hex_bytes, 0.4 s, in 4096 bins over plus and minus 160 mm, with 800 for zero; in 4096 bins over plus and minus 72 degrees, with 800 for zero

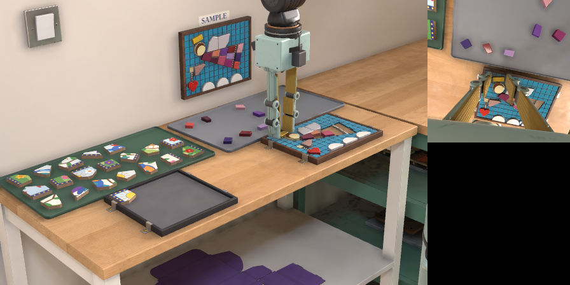R 157 682 1692, 0 100 0, 69 0 73, 45. Camera 723, -1 39 92, 100 2 0

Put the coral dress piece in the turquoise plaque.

80C7FE7A7800800800C4E
